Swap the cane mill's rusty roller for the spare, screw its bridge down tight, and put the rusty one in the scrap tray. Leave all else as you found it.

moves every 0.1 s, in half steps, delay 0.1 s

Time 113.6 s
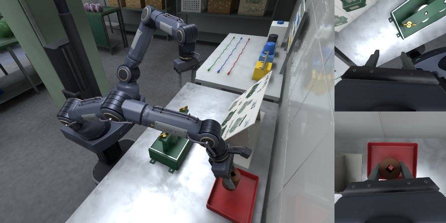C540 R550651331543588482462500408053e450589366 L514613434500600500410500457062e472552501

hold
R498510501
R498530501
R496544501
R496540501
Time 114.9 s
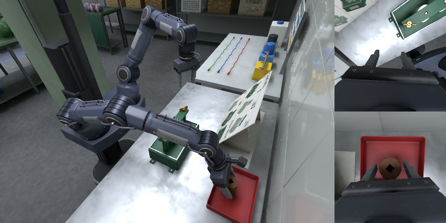C540 R550663331543588482462500408076e452593365 L514613434500600500410500457062e472552501

hold
hold
hold
R496500499
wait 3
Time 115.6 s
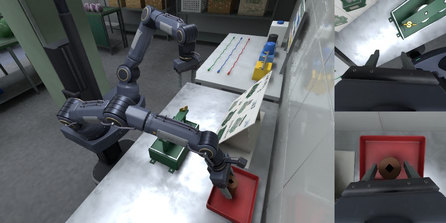C540 R550664331543588482462500408076e452593364 L514613434500600500410500457062e472552501

R498474501
R496448501
R495422503
R488412505
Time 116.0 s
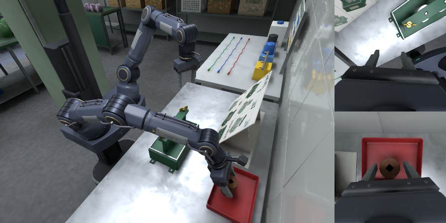C540 R550659331543588482462500408076e451591365 L514613434500600500410500457062e472552501

R474404512
R458408518
R444412523
R437420527
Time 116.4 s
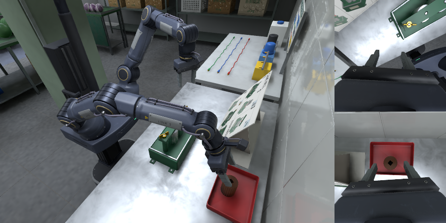C540 R545640333543588482462500408076e445580366 L514613434500600500410500457062e472552501

R437432527
R442444524
R456458517
R468470512
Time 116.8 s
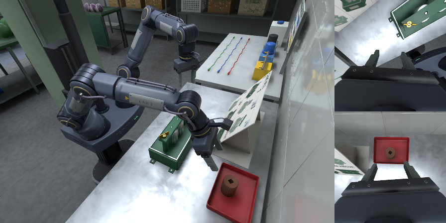C540 R533626338544588482462500408076e432564369 L514613434500600500410500457062e472552501

R483486508
R493494504
hold
hold
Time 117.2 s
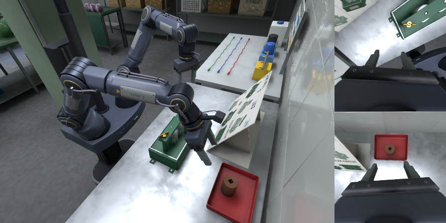C540 R529622340543588482462500408076e428560370 L514613434500600500410500457062e472552501

hold
hold
hold
hold
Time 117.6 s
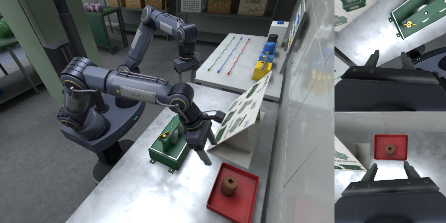C540 R529622339543588482462500408076e428560369 L514613434500600500410500457062e472552501

hold
hold
hold
hold
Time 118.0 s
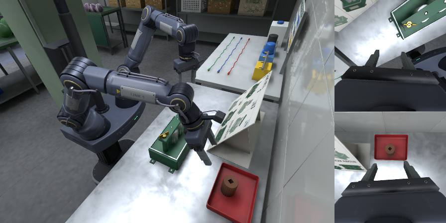C540 R529622339543588482462500408076e428561369 L514613434500600500410500457062e472552501

done
